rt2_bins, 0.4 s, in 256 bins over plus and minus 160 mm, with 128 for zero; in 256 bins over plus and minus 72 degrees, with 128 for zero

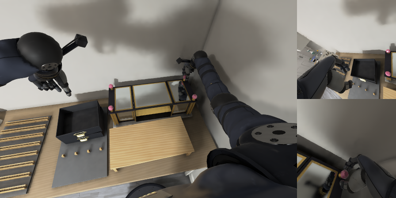R 624 -552 205, -10 4 -99, 90 -41 -11, 35, tips 15 21 124, 24 72 125, 6 72 125, -10 41 62, -21 39 57. L 530 100 475, 0 0 -100, -87 -50 0, 29, tips 15 -25 124, 24 -68 125, 7 -69 125, -10 -40 66, -21 -39 60. Base. Head -25 52. Camera 117 -33 827, 56 -26 -79, -43 -90 0

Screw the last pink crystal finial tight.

0 128 128 128 129 128 159 192 128 133 128 128 124 128 128 123 128 128 127 131 128 128 130 128 128 128 128 128 128 178 128 128 128 128 128 128 128 128 128 128 128 128 128 128 128 128 128 128 128 128
